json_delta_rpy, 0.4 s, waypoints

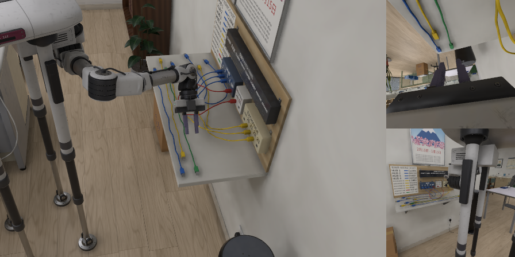R 504 -480 919, -29 -65 -71, 91 -41 1, 27. Base. Camera -211 -1331 1988, 47 55 -69, 81 -58 8

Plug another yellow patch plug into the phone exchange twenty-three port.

{"arm": {"position": {"x": -30.8, "y": 11.8, "z": -58.9}, "rotation": {"roll": 0.3, "pitch": 0.0, "yaw": 0.0}}}
